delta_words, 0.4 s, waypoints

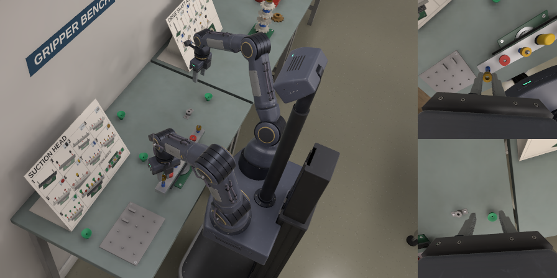R 121 1438 1533, 1 100 0, 57 -1 82, 52. L -8 1420 949, 0 100 0, 87 0 49, 19. Base. Camera 1571, 9 77 63, 99 -12 0

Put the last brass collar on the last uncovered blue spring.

R right 0 L down 4 away 1 close 10 B500500500
